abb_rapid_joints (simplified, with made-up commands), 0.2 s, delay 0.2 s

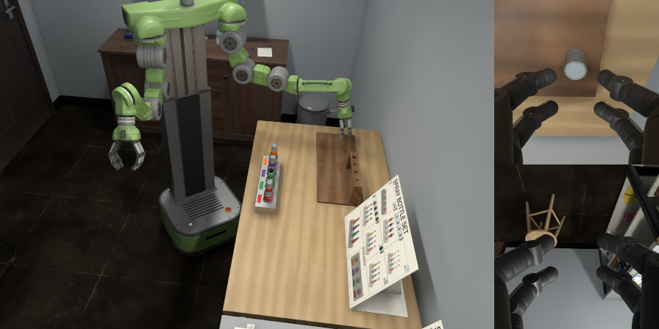R joints 32 -4 81 62 53 -138 -38, 522 -469 289, 43 -26 -87, 52 85 0, 40, tips 18 -28 146, 18 28 147, -18 28 146, -18 -28 146. L joints 47 20 52 26 29 -100 -54, 482 642 60, 15 20 -97, -80 60 0, 38, tips 19 27 146, 18 -27 147, -18 -27 147, -18 27 147. Torso joints 741. Base. Camera 1704 -651 1254, -66 38 -65, 49 87 2
T_ROB_R: MoveAbsJ [32.0,-4.1,80.5,61.5,53.0,-138.0,-37.7], v10, fine, tool0;
T_ROB_R: g_MoveTo 40.1;
T_ROB_R: Set_thumb [18.4,-28.0,146.5];
T_ROB_R: Set_index [18.4,28.1,146.6];
T_ROB_R: Set_middle [-18.4,28.5,146.3];
T_ROB_R: Set_ring [-18.4,-28.1,146.3];
T_ROB_L: MoveAbsJ [47.3,19.8,51.6,26.1,29.1,-99.8,-53.6], v10, fine, tool0;
T_ROB_L: g_MoveTo 38.2;
T_ROB_L: Set_thumb [18.6,27.0,146.4];
T_ROB_L: Set_index [18.4,-27.2,146.8];
T_ROB_L: Set_middle [-18.4,-26.9,146.8];
T_ROB_L: Set_ring [-18.4,26.7,146.7];
Set_torso [741.2];
Set_base [0.0,0.0,0.0];

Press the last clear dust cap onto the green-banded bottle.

T_ROB_R: MoveAbsJ [32.0,-4.1,80.6,61.5,53.1,-138.1,-37.7], v10, fine, tool0;
T_ROB_R: g_MoveTo 40.4;
T_ROB_R: Set_middle [-18.4,28.3,146.3];
T_ROB_R: Set_ring [-18.4,-27.9,146.3];
T_ROB_L: MoveAbsJ [47.2,20.0,49.0,26.1,27.6,-96.5,-55.0], v60, fine, tool0;
T_ROB_L: Set_thumb [18.8,26.7,147.1];
T_ROB_L: Set_index [18.4,-26.8,146.9];
T_ROB_L: Set_middle [-18.4,-26.5,146.8];
T_ROB_L: Set_ring [-18.4,26.8,146.7];
